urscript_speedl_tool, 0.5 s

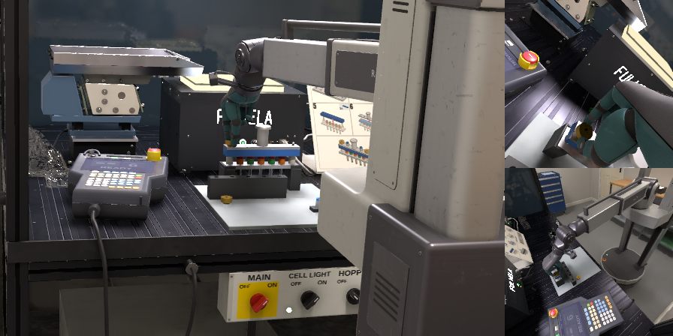R -25 382 1851, 1 100 0, -29 0 96, 3, tips 12 32 122, 16 64 122, 6 35 82, -9 30 76, -17 31 65. Base. Camera 509, 1 23 97, 100 -6 0

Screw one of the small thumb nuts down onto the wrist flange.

speedl(in_tool([0.000, 0.000, 0.000, 0.00, 0.00, 0.00]), a=5)
rq_move(231)
set_thumb([-0.025, -0.039, 0.011])
set_index([0.009, 0.038, 0.008])
set_middle([0.000, 0.000, 0.000])
set_ring([0.000, 0.000, 0.000])
set_little([0.000, 0.000, 0.000])
set_base([0.000, 0.000, 0.000])
